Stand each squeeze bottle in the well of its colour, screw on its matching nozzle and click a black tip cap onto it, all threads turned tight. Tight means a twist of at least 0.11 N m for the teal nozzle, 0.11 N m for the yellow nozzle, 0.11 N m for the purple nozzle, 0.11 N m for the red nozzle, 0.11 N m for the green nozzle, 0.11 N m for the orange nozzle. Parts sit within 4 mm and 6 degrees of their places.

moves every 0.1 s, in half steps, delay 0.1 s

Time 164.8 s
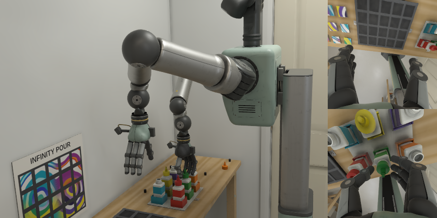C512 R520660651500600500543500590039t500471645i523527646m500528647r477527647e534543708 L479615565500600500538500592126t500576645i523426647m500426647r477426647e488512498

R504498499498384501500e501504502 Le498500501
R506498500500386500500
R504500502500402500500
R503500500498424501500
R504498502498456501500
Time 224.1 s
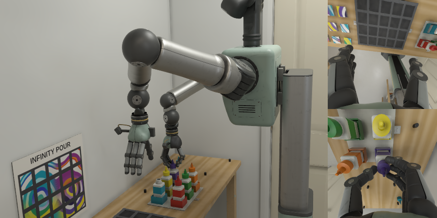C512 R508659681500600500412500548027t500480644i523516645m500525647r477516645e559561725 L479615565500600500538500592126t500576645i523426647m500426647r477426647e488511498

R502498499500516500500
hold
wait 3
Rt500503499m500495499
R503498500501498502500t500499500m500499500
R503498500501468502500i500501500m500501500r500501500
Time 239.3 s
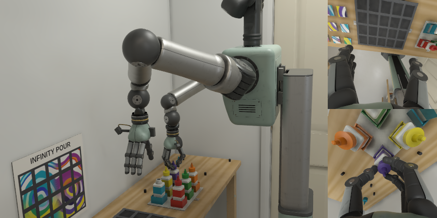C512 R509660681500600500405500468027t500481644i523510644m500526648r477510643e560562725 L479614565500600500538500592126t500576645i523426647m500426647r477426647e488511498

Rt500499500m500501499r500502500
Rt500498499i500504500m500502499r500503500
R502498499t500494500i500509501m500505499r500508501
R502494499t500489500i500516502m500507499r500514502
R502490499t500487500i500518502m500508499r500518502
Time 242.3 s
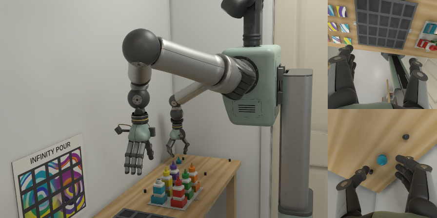C512 R517674767500600500404500472062t500460645i523539646m500539647r477539647e568562730 L479614565500600500538500592126t500576645i523426647m500426647r477426647e488511498

hold
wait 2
R502496496
R502496493
hold
hold
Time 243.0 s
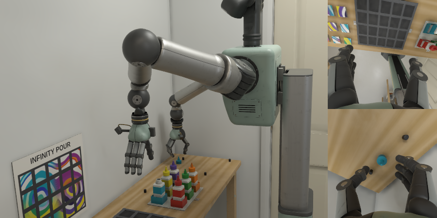C512 R517674767500600500404500472062t500460645i523539646m500539647r477539647e569561730 L479614565500600500538500592126t500576645i523426647m500426647r477426647e488511498

R502498499
hold
R503510497t500504500i500497500m500496500r500496500
R503528497t500507500i500493500m500493500r500493500
R504540499t500510500i500490500m500490500r500490500
R504538499t500512500i500488500m500489500r500489500
R503532497t500512500i500488500m500488500r500488500
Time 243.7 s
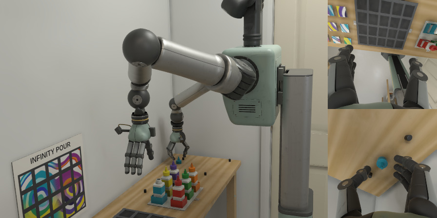C512 R517681767500600500404500472049t500466645i523532647m500532647r477532647e565567727 L479614565500600500538500592126t500576645i523426647m500426647r477426647e488511498

R502522499t500513500i500488500m500488500r500488500
R503514497t500502500i500499500m500499500r500499500
Rt500506498i500497499m500497499r500497499
Rt500507497i500497499m500495498r500497499
Rt500510497i500495499m500493499r500494499
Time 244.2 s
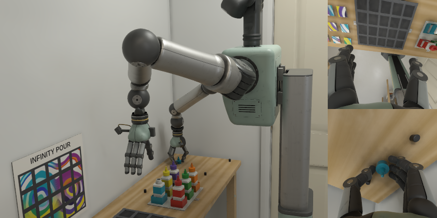C512 R517685767500600500404500472029t500476645i523522646m500523647r477522646e563570724 L479614565500600500538500592126t500576645i523426647m500426647r477426647e488511498

Rm500493499
Rt500506498
Rt500506499i500498500m500491498
hold
Rr500499500
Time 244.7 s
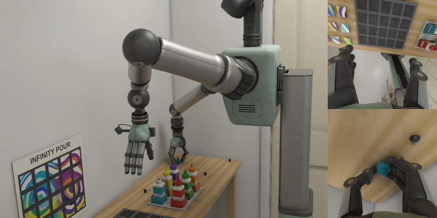C512 R517685767500600500404500472027t500479644i523518646m500524647r477517646e563570724 L479614565500600500538500592126t500576645i523426647m500426647r477426647e488511498

Ri500499500m500490498
hold
R502488493
R500470484500498500500e513470518
R494456466500484500500e525454526
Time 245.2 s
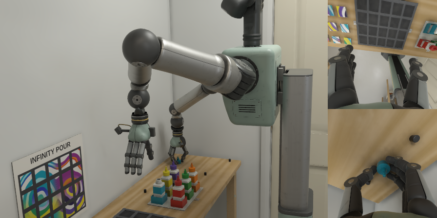C512 R517684766500600500404500472027t500479644i523516646m500524648r477516646e565567727 L479615565500600500538500592126t500576645i523426647m500426647r477426647e488511498

R487452437500464500500e528452526
R482450409498442501500t500507498i500499500m500489497r500499500e521454524
R479450396498424501500e510452515
R476448393500410500500
R479452396500406500500
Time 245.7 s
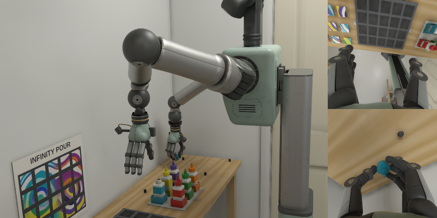C512 R512671746499600500429500429027t500479644i523516646m500524648r477516646e571553733 L479614565500600500538500592126t500576645i523426647m500426647r477426647e488511498

R479456399500402500500
R481460408500404500500
R481462411499404498500e465464488
R482462412499402498500
R482464412500400500500
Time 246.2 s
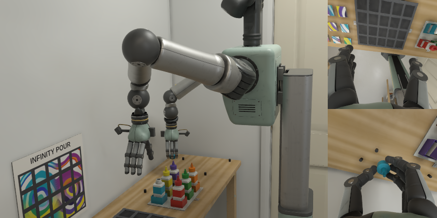C512 R507660720500600500513500401027t500480644i523516646m500524648r477515646e565544731 L479615565500600500538500592126t500576645i523426647m500426647r477426647e488511498

R483466414498402501500
R483468417497402500500e455468478
R482468418500404500500
R482470415500404500500
R483472414500402500500
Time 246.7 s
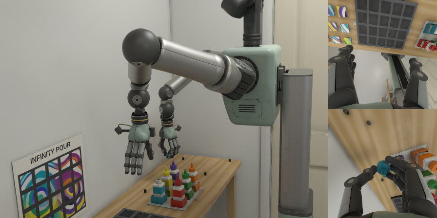C512 R502652697500600500587500451027t500480644i523515646m500524648r477515646e554536725 L479614565500600500538500592126t500576645i523426647m500426647r477426647e488511498

R482472412498402501500e445468458
R482472409498402501500
R483474407500404500500
R480476401500402500500
R478482392498402501500
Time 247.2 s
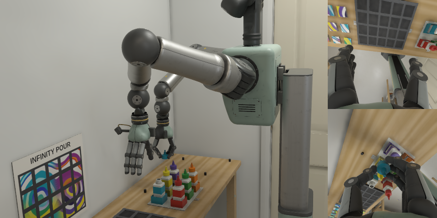C512 R496645673500600500592500539027t500480644i523515646m500524648r477515646e539528711 L479615565500600500538500592126t500576645i523426647m500426647r477426647e488511498

R477488388498404501500e434480412
R478502392500414500500e437490409
R480522404500428500500
R487536430498448501500
R495542464498468501500
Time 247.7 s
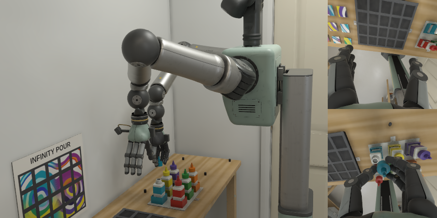C512 R490646644500600500537500593027t500480644i523515646m500524648r477515646e524528689 L479615564500600500538500592126t500576645i523426647m500426647r477426647e488511498

R501532489498484501500
Rt500506499m500488496
R503500503
hold
hold
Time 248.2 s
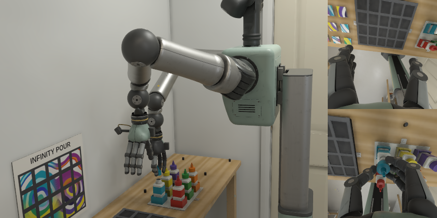C512 R489652642500600500526500596027t500479645i523515646m500523647r477515646e522531687 L479615565500600500538500592126t500576645i523426647m500426647r477426647e488511498

hold
hold
hold
hold
hold
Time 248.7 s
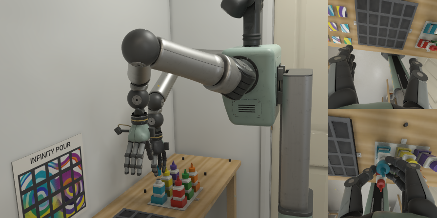C512 R489652642500600500527500596027t500478645i523515646m500523647r477515646e522531687 L479615565500600500538500592126t500576645i523426647m500426647r477426647e488511498

R503500503
R504500505
hold
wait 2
R504504502
R505512503
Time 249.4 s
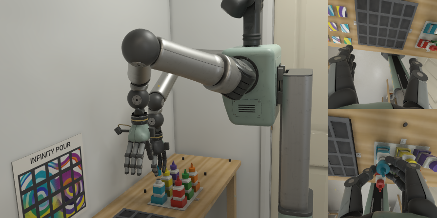C512 R489652642500600500527500596027t500478645i523515646m500523647r477515646e522531688 L479615565500600500538500592126t500576645i523426647m500426647r477426647e488511498

R507520502
R507524502
R504518502
R503512500e500520503
R501508502e502522509
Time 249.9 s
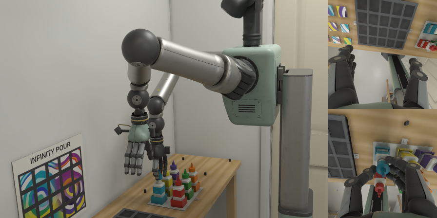C512 R490657642500600500526500596027t500478645i523515646m500523647r477515646e522536688 L479615565500600500538500592126t500576645i523426647m500426647r477426647e488511498

R503504503e502518506
R503502500e500508503
Re499506498
hold
hold
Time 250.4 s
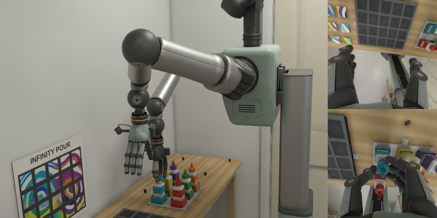C512 R490658642500600500527500596026t500478645i523515646m500523647r477515646e522538689 L479614565500600500538500592126t500576645i523426647m500426647r477426647e488511498

hold
hold
R503500503500530500500
R503500503500564500500
R503500503500588500500
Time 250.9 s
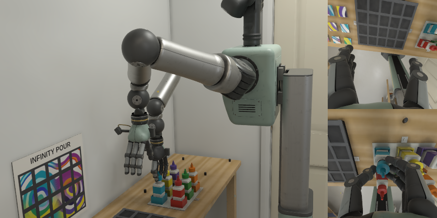C512 R490659642500600500547500588026t500478645i523515646m500522647r477515646e523540690 L479615564500600500538500592126t500576645i523426647m500426647r477426647e488511498

R503500503500604500500
R503500503502610499500t500508498m500490498
R503500503502612499500
R503500503500610500500
R503500503500612500500e509530511
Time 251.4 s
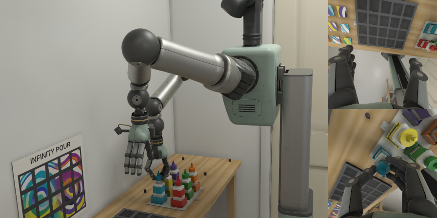C512 R490659643500600500600500507026t500479645i523515646m500523647r477515646e526550695 L479615565500600500538500592126t500576645i523426647m500426647r477426647e488511498

R503500503500612500500
R504500502500612500500
R504500502502610499500
R504502502502610499500
R504502502500608500500e508524503
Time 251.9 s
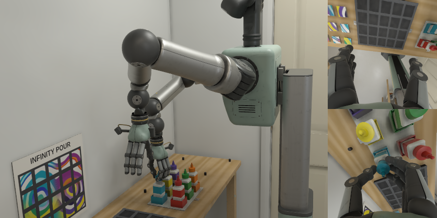C512 R490659643500600500557500418026t500479645i523515646m500523647r477515646e529558697 L479615565500600500538500592126t500576645i523426647m500426647r477426647e488511498

R505500503500612500500e503502503
R505500503500612500500
R504500502502610499500e499498498
R506500500502612499500e499498498
R504500499502612499500e499498498
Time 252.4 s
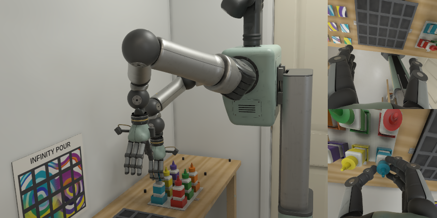C512 R490659643500600500458500409027t500479646i523515646m500523647r477515646e529559698 L479615565500600500538500592126t500576645i523426647m500426647r477426647e488511498

R504502499500610500500e499506496
R503500500502610499500e499498498
R504500502502612499500e499498498
R503500500500608500500
R503500500500592500500
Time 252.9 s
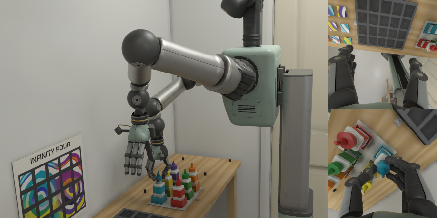C512 R490659643500600500401500490026t500479646i523515646m500523647r477515646e530560698 L479615564500600500538500592126t500576645i523426647m500426647r477426647e488511498

R504500502502570499500
R503500500502542499500
R503500500500514500500
hold
hold
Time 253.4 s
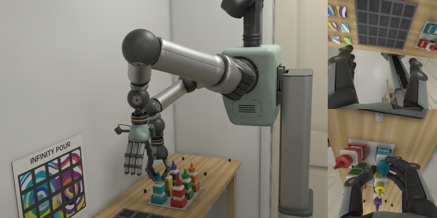C512 R490659643500600500403500524026t500479646i523515646m500523647r477515646e531563698 L479615564500600500538500592126t500576645i523426647m500426647r477426647e488511498

R503500500500500500500t500505498m500492498
R503500500500496500500t500502499m500497499
R503500503500468500500t500499500m500501500e495488497
R503500503500436500500i500501500r500501500
R503498503500408500500t500499500i500502500m500501500r500502500
R504498502498392501500t500499500m500501500e489470496
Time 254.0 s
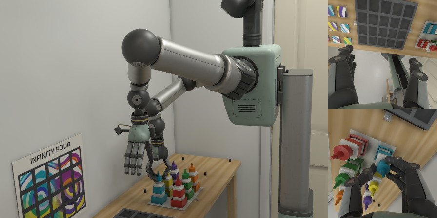C512 R490659643500600500402500481029t500478646i523516646m500525647r477516646e530560697 L479615565500600500538500592126t500576645i523426647m500426647r477426647e488511498

R503498503498386501500t500497500i500504500m500503500r500504500
R501496502500388500500t500493500i500508501m500506500r500508501
R501496502500388500500i500509501r500509501
R501498502498384501500m500503500r500508501e489464491
R503498503498384501500t500498499m500499499
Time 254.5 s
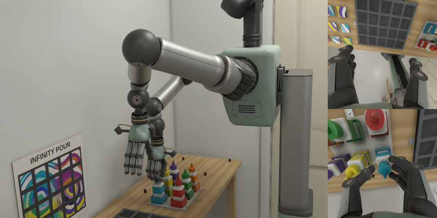C512 R490659643500600500469500405041t500472646i523525646m500531647r477525646e527551696 L479615565500600500538500592126t500576645i523426647m500426647r477426647e488511498

R500498503500386500500i500502500
R500500500500388500500i500502500m500497499
R500498500498386501500e486466481
R503498500498384501500
R501496502498384501500
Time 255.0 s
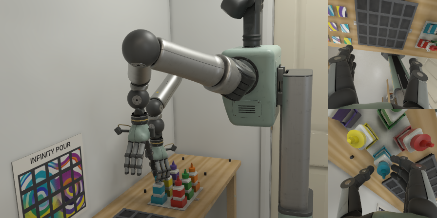C512 R490659643500600500561500420039t500471645i523527647m500528646r477527647e524544692 L479615565500600500538500592126t500576645i523426647m500426647r477426647e488512498

R502496499500386500500
R502498499500384500500
R503498500498388501500e494486484
R503498500498386501500e499496498
R503498500498384501500e500506500
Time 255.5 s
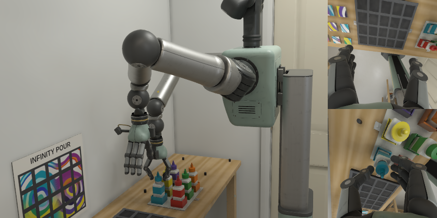C512 R490659643500600500597500526039t500471645i523528647m500528646r477527647e522536688 L479615564500600500538500592126t500576645i523426647m500426647r477426647e488512498

R503500500498386501500e499502498
R504500499498386501500e500508500
R504498499498386501500e500506500
R506500500500384500500e498502494
R506498500498386501500e500500500
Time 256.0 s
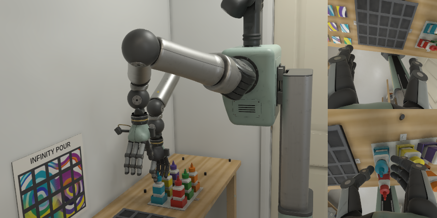C512 R490659642500600500524500597039t500471645i523528647m500528646r477527647e522537687 L479615565500600500538500592126t500576645i523426647m500426647r477426647e488511498

R506498500498386501500
R504498502498388501500
R503498503498402501500
R504498502500426500500
R504498502500460500500
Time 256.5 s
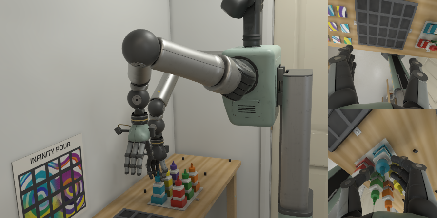C512 R490659642500600500436500577039t500471645i523528647m500528646r477527647e521531683 L479615564500600500538500592126t500576645i523426647m500426647r477426647e488512498

R504498502500486500500
hold
hold
R500498497t500501500i500498500m500499500r500498500
R499498496t500505500i500495500m500495500r500495500
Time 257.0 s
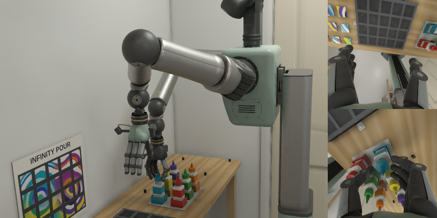C512 R490659642500600500432500573039t500471645i523528647m500528646r477527647e520531683 L479615565500600500538500592126t500576645i523426647m500426647r477426647e488511498

Rt500508500i500491500m500492500r500491500
Rt500510500i500495500m500490500r500495500
Rt500505500i500495500m500495500r500495500
R501498502500506500500t500501500i500499500m500499500r500499500
R501498502500532500500t500503499i500498500m500497499r500498500
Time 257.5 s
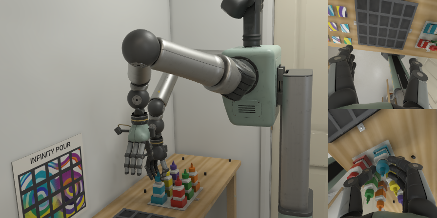C512 R490658642500600500433500574029t500477645i523520647m500523647r477519647e520531682 L479615565500600500538500592126t500576645i523426647m500426647r477426647e488512498

R502500499500562500500t500506498i500498499m500495498r500497499e507534526
R501500502500588500500t500508497i500497499m500494498r500496499e513552539
R501500502500606500500
R501500502500610500500t500508497i500497499m500492498r500497499
R500498500502614499500t500507498
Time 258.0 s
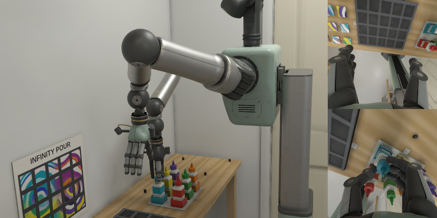C512 R489659642500600499508501600027t500479644i523517646m500524647r477516646e523542690 L479615565500600500538500592126t500576645i523426647m500426647r477426647e488511498

R501498502502614499500m500491498
R501498502503612500500
R501500502500612500500
R501500502500612500500
R501500504502612499500e507528505
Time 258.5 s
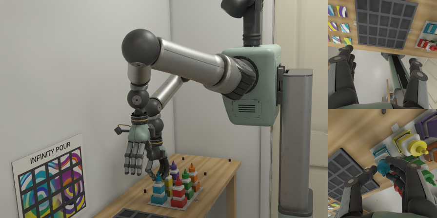C512 R489659642500600500591500542027t500480644i523516645m500524647r477514645e526551695 L479615564500600500538500592126t500576645i523426647m500426647r477426647e488511498

R503498503502614499500e503518500
R503498503500612500500
R504500502500614500500
R504500502500612500500m500490497e507528502
R505498503502612499500
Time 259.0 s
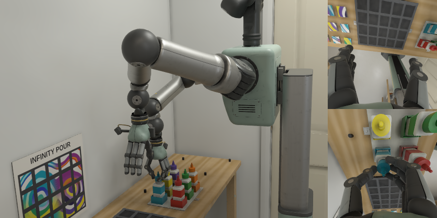C512 R489659643500600500581500441027t500480644i523516645m500524647r477514645e529558697 L479615565500600500538500592126t500576645i523426647m500426647r477426647e488511498

R505498503502612499500e505514503
R504500502500614500500e497500497
R503498500500614500500e496498495
R504498499500614500500e496496495
R506500500500614500500e499500498
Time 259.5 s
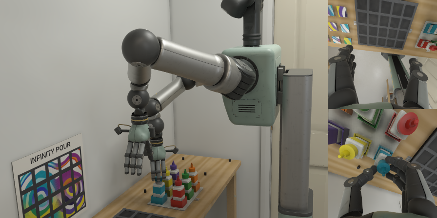C512 R490659643500600500488500401027t500479644i523516645m500524647r477514645e529559697 L479615565500600500538500592126t500576645i523426647m500426647r477426647e488511498

R504498502500614500500e497498497
R506498500499614498500e499502498
R504498499500610500500e497498497
R504500499500612500500e498506494
R503498497500610500500e499496498
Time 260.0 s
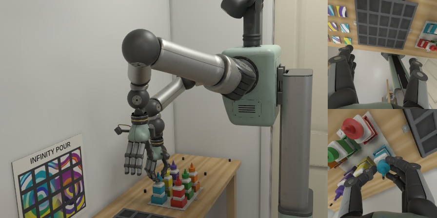C512 R490659643500600500408500462027t500479644i523516645m500524647r477514645e529559697 L479614565500600500538500592126t500576645i523426647m500426647r477426647e488511498

R503498500500594500500
R502498499500574500500
R503500500500542500500
R503498503500514500500
hold
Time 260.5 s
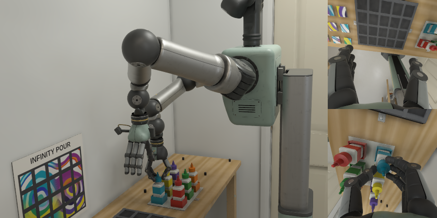C512 R490659642500600500401500516027t500479644i523516645m500524647r477514645e530561697 L479615565500600500538500592126t500576645i523426647m500426647r477426647e488511498

R503498500
hold
hold
R503498500500502500500t500503500m500495499
R503498500500498500500t500499500m500499500
R504500502500468500500i500501500m500501500r500501500e496488498
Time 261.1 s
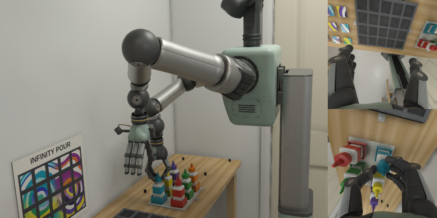C512 R490659642500600500401500515028t500479645i523516645m500524647r477514645e529561697 L479615565500600500538500592126t500576645i523426647m500426647r477426647e488511498

R503500503498434501500
R503498503498410501500t500499500i500502500m500501500r500502500
R503498503498396501500i500502500m500501500r500502500e489470494
R503498503500390500500t500495499i500506500m500505499r500506500
R501496502501386502500t500493500i500508501r500510501
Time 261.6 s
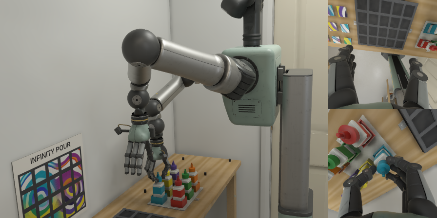C512 R490659643500600500422500437032t500477645i523518645m500527647r477517645e527554696 L479615565500600500538500592126t500576645i523426647m500426647r477426647e488511498

R501498502498388501500t500494500i500508501m500503499r500510501e491468492
R500498503498388501500i500506501m500500499
R501498502498388501500m500498500
R501498502500386500500e489464481
R501498502500388500500
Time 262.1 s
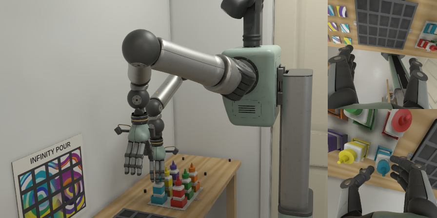C512 R490659643500600500517500402039t500471644i523526646m500529646r477526646e524545692 L479614565500600500538500592126t500576645i523426647m500426647r477426647e488511498

R500498500498388501500
R502500499498386501500
R500498500498386501500
R503498500498388501500e494482487
R502498499498386501500e498498494
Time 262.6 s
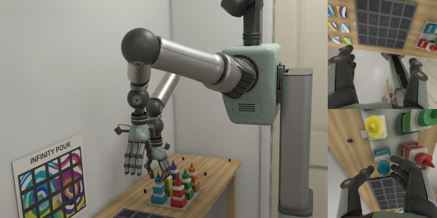C512 R489659643500600500590500457039t500471644i523527646m500528646r477527646e522538688 L479615565500600500538500592126t500576645i523426647m500426647r477426647e488511498

R502498499501388502500e496500493
R503496500500388503500e499502496
R504498499498388501500e500504500
R504500499500386500500e499506498
R503498500500386500500e498502494
